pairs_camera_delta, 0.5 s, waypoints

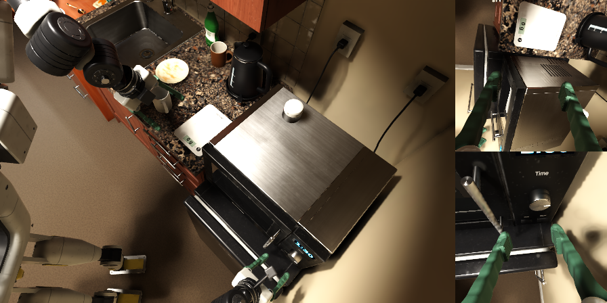R 140 357 826, 55 -3 83, 71 55 -45, 64. L -175 -118 780, 33 25 91, 61 -79 -1, 94. Camera 1912, 1 -46 -89

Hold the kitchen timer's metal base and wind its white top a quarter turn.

R: position x=+0 y=+0 z=+1 | L: position x=+87 y=-13 z=+47 rotation rx=+20.7 ry=+15.1 rz=+21.5
